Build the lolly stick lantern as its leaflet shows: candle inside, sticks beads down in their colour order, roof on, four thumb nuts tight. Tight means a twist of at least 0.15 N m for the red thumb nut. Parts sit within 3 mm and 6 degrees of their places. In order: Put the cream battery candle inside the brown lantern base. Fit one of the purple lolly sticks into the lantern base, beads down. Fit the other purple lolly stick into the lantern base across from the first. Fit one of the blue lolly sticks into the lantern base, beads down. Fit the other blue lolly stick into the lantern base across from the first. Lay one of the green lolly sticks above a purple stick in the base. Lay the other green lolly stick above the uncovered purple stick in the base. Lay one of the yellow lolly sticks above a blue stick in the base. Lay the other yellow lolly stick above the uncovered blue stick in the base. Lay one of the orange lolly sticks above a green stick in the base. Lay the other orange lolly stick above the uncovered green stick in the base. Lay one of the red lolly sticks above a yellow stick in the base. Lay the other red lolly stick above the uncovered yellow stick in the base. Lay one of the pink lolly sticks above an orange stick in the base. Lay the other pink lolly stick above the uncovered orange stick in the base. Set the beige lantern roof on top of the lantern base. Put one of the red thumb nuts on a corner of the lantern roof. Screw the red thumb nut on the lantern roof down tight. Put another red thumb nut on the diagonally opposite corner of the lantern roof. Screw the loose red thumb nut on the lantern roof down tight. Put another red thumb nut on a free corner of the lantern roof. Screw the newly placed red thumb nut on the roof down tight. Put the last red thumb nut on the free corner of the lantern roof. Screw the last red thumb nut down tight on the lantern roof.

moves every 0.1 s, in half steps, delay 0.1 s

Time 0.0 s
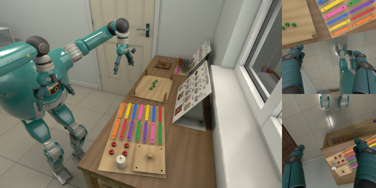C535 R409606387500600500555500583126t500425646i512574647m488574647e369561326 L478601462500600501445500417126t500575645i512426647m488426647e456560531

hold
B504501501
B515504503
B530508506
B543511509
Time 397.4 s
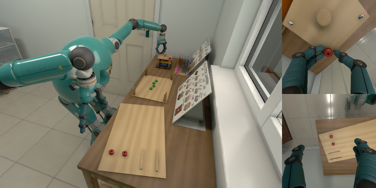C535 R458606362500600500531500595126t500425646i512574647m488574647e386568366 L556639638500600500407500463027t500522645i512479646m488478646e484569618

L502498500498392500500t500501500
L502500500498390500500
L502500500500388500500
L502500500500388502500
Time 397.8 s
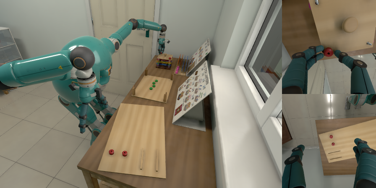C535 R458606362500600500531500595126t500425646i512574647m488574647e386568366 L556638638500600500450500414027t500523645i512479646m488478646e485569618

L502498500498390500500
L502500500498390500500
L500500502500390502500
L500500502500390502500
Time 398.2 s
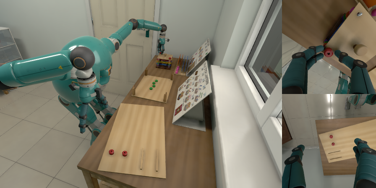C535 R458606362500600500531500595126t500425646i512574647m488574647e386568366 L556638639500600500541500409028t500523645i512479646m488478646e485569618

L502500502500390500500
L502500502500388500500
L500498502498390500500
L498500502498390500500
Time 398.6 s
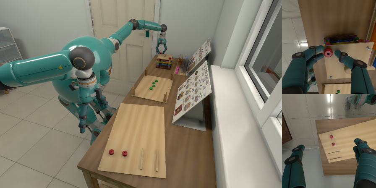C535 R458606362500600500531500595126t500425646i512574647m488574647e386568366 L556638639500600500595500470028t500523645i512479646m488478646e485570618

L498500500500390502500
L500500500500388502500e499508504
L500500502498388500500
L498500500498390500500
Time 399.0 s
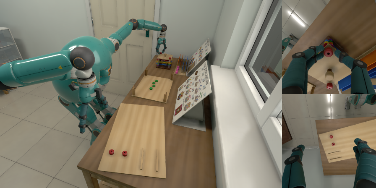C535 R458606362500600500531500595126t500425646i512574647m488574647e386568366 L556638639500600500586500552028t500523645i512479646m488478646e485569618

L496500501500390502500
L498500500500388502500
L500500500498390500500
L498500500498390500500
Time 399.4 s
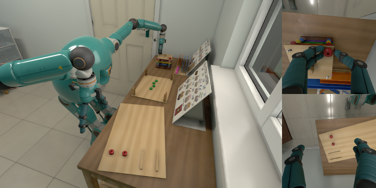C535 R458606362500600500531500595126t500425646i512574647m488574647e386568366 L556638639500600500518500598028t500523645i512479646m488478646e485568617

L498500500500390502500
L500498498500390500500
L498500498500388500500
L498500498498388500500t500497500i500504500m500504500e500496500
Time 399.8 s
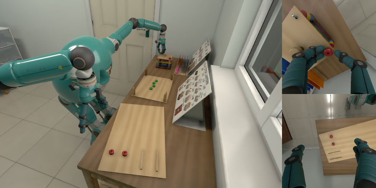C535 R458606362500600500531500595126t500425646i512574647m488574647e386568366 L555638639500600500439500580028t500523645i512479646m488478646e485566616

L500500498498390500500t500496500
L500500498498396502500i500504500m500504500
L500500500500436502500t500496500i500504500m500504500
L500500500500486500500t500499500i500501500m500501500
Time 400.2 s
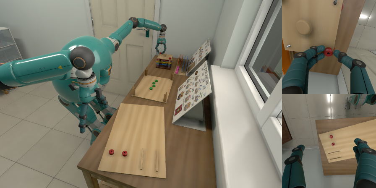C535 R458606362500600500531500595126t500425646i512574647m488574647e386568366 L555638639500600500400500510021t500520645i512482646m488481646e486565616

L500500500500542498500t500493498i500506498m500506498
L500500500500588500500t500489496i500508497m500509497
L500502502500608500500t500492497i500507498m500507498
L500500502500610498500t500492497i500507498m500508498
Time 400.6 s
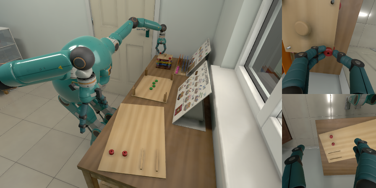C535 R458606362500600500531500595126t500425646i512574647m488574647e386568366 L555638639500600500406500533016t500517645i512485646m488484646e485566616

L500500500502610498500t500491497i500507498
L502500500502612500500t500490496i500508497m500509497
L502500502502612500500t500489496m500509497
L500500502500612500500t500490496i500507498
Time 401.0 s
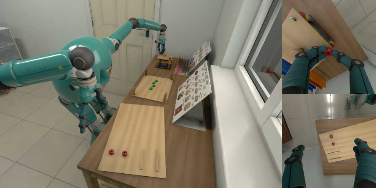C535 R458606362500600500531500595126t500425646i512574647m488574647e386568366 L556638639500600500453500588015t500517645i512485646m488484646e485567617

L500500500502610500500t500491497m500508497
L502500500502610498500
L502500500500612498500i500506498m500507498
L502500500500612500500t500492497
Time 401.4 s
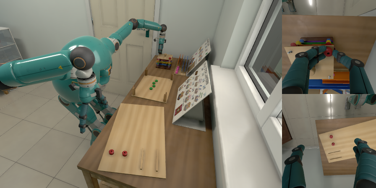C535 R458606362500600500531500595126t500425646i512574647m488574647e386568366 L556638639500600500544500590015t500517645i512485646m488484646e485568618

L502502500502610500500
L502502500502610498500t500493498i500505499m500506498
L500500500502610498500
L500502500500612500500
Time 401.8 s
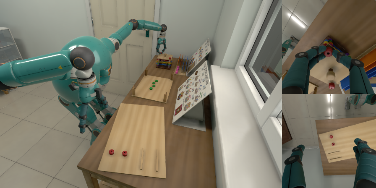C535 R458606362500600500531500595126t500425646i512574647m488574647e386568366 L556638639500600500596500527015t500517645i512485646m488484646e485569618

L502502500500612500500t500493497i500504498
L502502500500610498500t500494498i500504499m500505499
L500502498500610498500t500495498i500503499
L500502498502612498500
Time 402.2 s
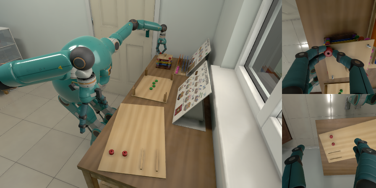C535 R458606362500600500531500595126t500425646i512574647m488574647e386568366 L556638639500600500589500455015t500517645i512485646m488484646e485570618

L500502500502612500500m500505498
L500502500500612500500m500504498
L500502498500612500500
L498502498500610498500
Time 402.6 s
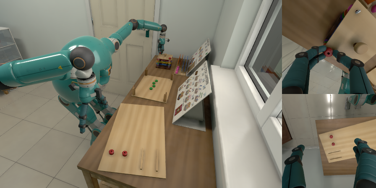C535 R458606362500600500531500595126t500425646i512574647m488574647e386568366 L556638639500600500516500401015t500517645i512485646m488484646e485570618

L498502500500610498500t500494498i500504499m500505499
L500502500500612500500t500493497i500505498m500506498
L500502500500612500500
L500502500500604500500t500495498i500504499m500505499
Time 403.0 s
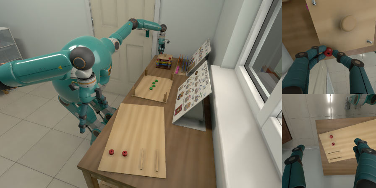C535 R458606362500600500531500595126t500425646i512574647m488574647e386568366 L556638639500600500437500423015t500517645i512485646m488484646e485569618

L500500500500564500500t500498500i500501500m500501500
L500500500500522500500t500501500i500499500m500499500
Lt500502500i500498500m500497500
Lt500503500i500496500m500496500
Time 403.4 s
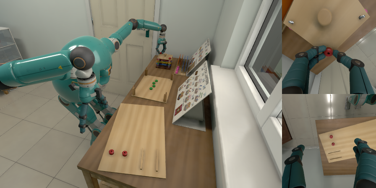C535 R458606362500600500531500595126t500425646i512574647m488574647e386568366 L556638639500600500407500462017t500518645i512485646m488484646e485569618

Lt500503500i500496500m500496500
hold
Lt500502500i500497500
hold
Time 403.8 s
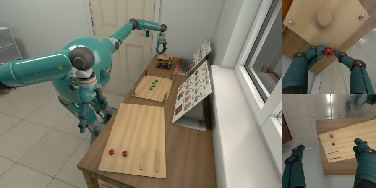C535 R458606362500600500531500595126t500425646i512574647m488574647e386568366 L556639639500600500407500462024t500521645i512481646m488479646e485569618

Lt500501500i500498500
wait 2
L500500498500454500500t500501500
L500500498500406500500
L502498498500390500500
L502498498498390500500
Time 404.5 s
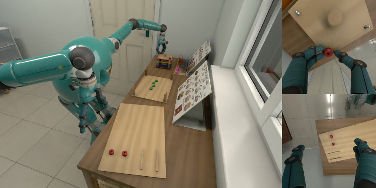C535 R458606362500600500531500595126t500425646i512574647m488574647e386568366 L556639638500600500426500433027t500523645i512478646m488479646e485568618

L502502500498390500500
L502500500500390500500
L502500500500390502500
L502500502498388502500
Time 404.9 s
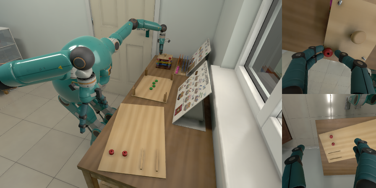C535 R458606362500600500531500595126t500425646i512574647m488574647e386568366 L556638638500600500500500400028t500523645i512478646m488479646e485568618

L502502502498388500500
L502500502500390500500
L502498502500390500500
L499500504500388500500
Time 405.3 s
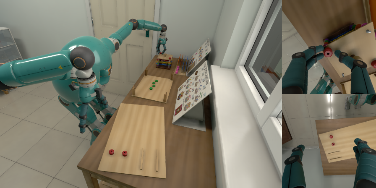C535 R458606362500600500531500595126t500425646i512574647m488574647e386568366 L556639639500600500575500434028t500523645i512478646m488479646e485569618

L500500502500390502500
L500500500498390502500
L498500502498390500500e496498501
L497500504500388500500
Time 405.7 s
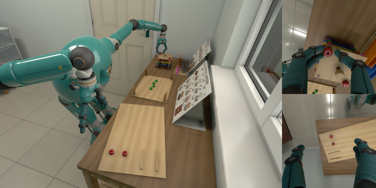C535 R458606362500600500531500595126t500425646i512574647m488574647e386568366 L556638639500600500600500501028t500523645i512478646m488479646e486570618

L498500500500388500500
L498500502500390502500
L498498500498390500500
L498502500498390500500
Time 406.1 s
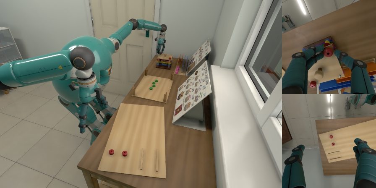C535 R458606362500600500531500595126t500425646i512574647m488574647e386568366 L556638639500600500557500582028t500523645i512478646m488479646e485569618

L498500500500390500500
L496500499498388502500
L498498498498388500500
L500500498500390500500
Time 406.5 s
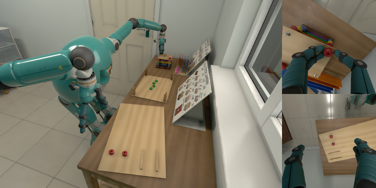C535 R458606362500600500531500595126t500425646i512574647m488574647e386568366 L555639639500600500487500599028t500523645i512478646m488479646e485567617

L498500498500390502500
L498500498498390502500
L500500498498390500500
L500500498500398500500t500497500i500504500m500504500
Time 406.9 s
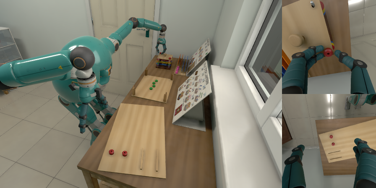C535 R458606362500600500531500595126t500425646i512574647m488574647e386568366 L555638639500600500412500547028t500523645i512478646m488479646e485566616

L500500498500436500500t500491500m500505500
L500502500500478500500t500496500i500504500
Lt500496500i500504500m500505500
L500500500t500501500i500504500m500501500
